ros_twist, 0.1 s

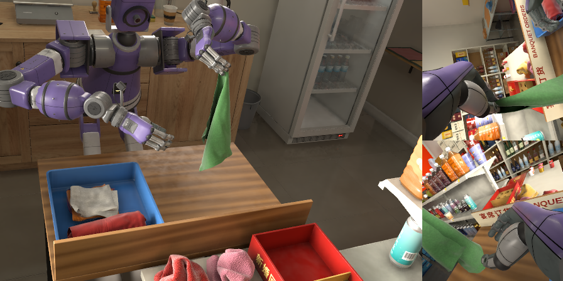R 556 22 221, -11 89 -44, 99 13 1, 35, tips 15 22 124, 21 71 125, 4 72 126, -13 72 122. L 546 182 430, 62 58 -52, -68 73 -1, 0, tips 14 -41 125, 20 -51 126, 4 -46 125, -12 -47 121. Base. Camera 1634 -404 927, -75 41 -52, 39 91 16

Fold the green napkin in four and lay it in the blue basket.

right_twist: {linear: {x: 0.000, y: 0.000, z: 0.000}, angular: {x: 0.00, y: 0.00, z: 0.00}}
right_gripper: {position: 0.035}
right_thumb: {thumb_x: 0.000, thumb_y: 0.000, thumb_z: 0.000}
right_index: {index_x: 0.000, index_y: 0.000, index_z: 0.000}
right_middle: {middle_x: 0.000, middle_y: 0.000, middle_z: 0.000}
right_ring: {ring_x: 0.000, ring_y: 0.000, ring_z: 0.000}
left_twist: {linear: {x: 0.009, y: -0.001, z: -0.002}, angular: {x: 0.06, y: -0.16, z: -0.49}}
left_gripper: {position: 0.000}
left_thumb: {thumb_x: 0.000, thumb_y: 0.000, thumb_z: 0.000}
left_index: {index_x: 0.000, index_y: 0.000, index_z: 0.000}
left_middle: {middle_x: 0.000, middle_y: 0.000, middle_z: 0.000}
left_ring: {ring_x: 0.000, ring_y: 0.000, ring_z: 0.000}
cmd_vel: {linear: {x: 0.000, y: 0.000}, angular: {z: 0.00}}
